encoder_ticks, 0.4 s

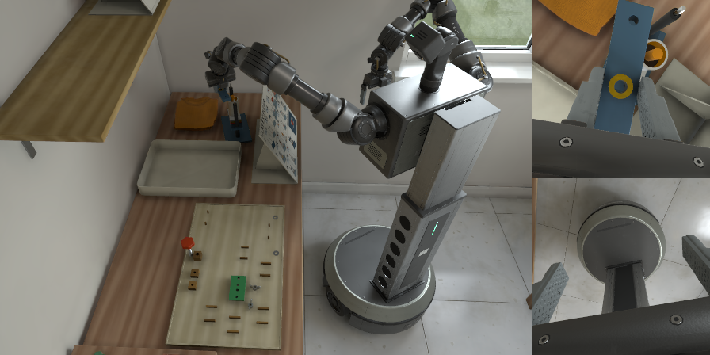R joints 123 11 -110 130 -60 17 -153, 378 -87 995, 0 0 -100, 0 -100 0, 110. L joints -37 138 12 83 -27 30 -50, 637 511 1087, 44 -11 -89, -11 -99 7, 33. Torso joints 699. Base. Camera -714 983 2063, 61 -30 -73, -46 -89 -2
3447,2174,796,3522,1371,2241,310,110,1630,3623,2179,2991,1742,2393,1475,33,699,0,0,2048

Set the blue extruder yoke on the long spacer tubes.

3448,2173,797,3524,1371,2241,314,110,1544,3645,2258,2918,1766,2397,1372,26,699,0,0,2048
